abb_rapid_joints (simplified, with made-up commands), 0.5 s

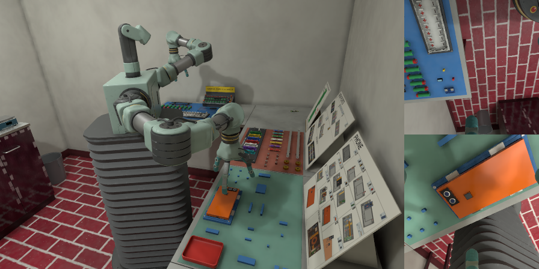R joints 97 67 -101 125 -122 102 20, 388 -321 925, 0 0 -100, -99 -11 0, 142, tips 0 -81 147, 69 40 148, -69 41 147. L joints 109 24 63 108 22 128 86, 164 588 1122, 0 0 -100, 0 -100 0, 142, tips 0 82 147, 71 -41 147, -71 -41 147. Torso joints 349. Base. Camera 281 -1075 1450, 2 91 -42, 100 -4 -6
T_ROB_R: MoveAbsJ [97.1,66.6,-101.0,124.9,-122.1,101.9,20.3], v10, fine, tool0;
T_ROB_R: g_MoveTo 142.1;
T_ROB_R: Set_thumb [0.0,-81.2,147.4];
T_ROB_R: Set_index [69.2,39.7,147.6];
T_ROB_R: Set_middle [-69.4,40.7,147.2];
T_ROB_L: MoveAbsJ [108.9,23.6,63.0,108.0,21.6,127.8,86.3], v10, fine, tool0;
T_ROB_L: g_MoveTo 142.1;
T_ROB_L: Set_thumb [0.0,82.0,146.6];
T_ROB_L: Set_index [71.1,-41.1,146.5];
T_ROB_L: Set_middle [-71.1,-41.0,146.5];
Set_torso [349.0];
Set_base [0.0,0.0,0.0];

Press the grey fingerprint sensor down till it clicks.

T_ROB_R: MoveAbsJ [104.2,70.0,-101.6,114.1,-120.0,108.9,2.5], v150, fine, tool0;
T_ROB_R: Set_thumb [0.0,-81.9,146.6];
T_ROB_R: Set_index [70.9,40.6,146.9];
T_ROB_R: Set_middle [-71.2,41.6,146.4];
Set_base [0.1,0.2,0.0];
